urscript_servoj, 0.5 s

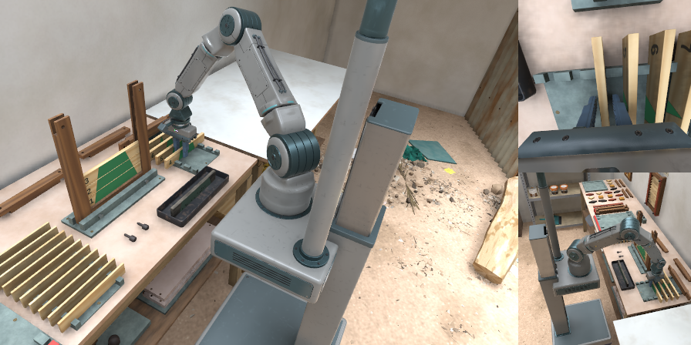R joints 33 49 19 104 -28 32 -86, 538 -162 30, 0 0 -100, 100 -1 0, 26. Torso joints 537. Base. Camera -167 770 827, 30 -74 -60, -89 -45 10
servoj([0.5846, 0.8466, 0.3398, 1.8199, -0.4889, 0.5597, -1.4934])
rq_move(194)
set_torso([0.537])
set_base([0.000, 0.000, 0.0000])

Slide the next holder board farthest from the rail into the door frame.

servoj([0.6066, 0.7929, 0.3695, 1.8303, -0.4674, 0.6061, -1.5105])
rq_move(255)
set_base([0.000, 0.000, 0.0002])
